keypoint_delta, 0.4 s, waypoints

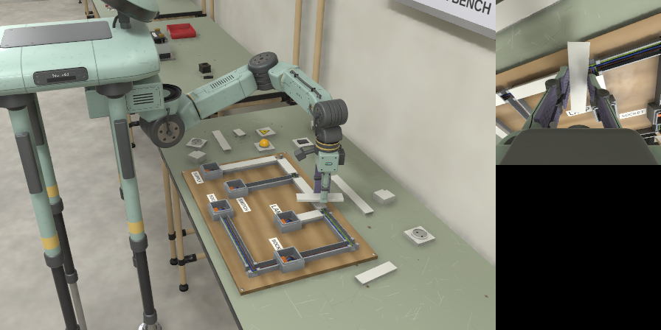R 210 803 1180, 0 100 0, 2 0 -100, 29. Base. Camera 876, 0 52 86, 100 0 0

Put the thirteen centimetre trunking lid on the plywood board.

R494500355491500488511500511 B500500500
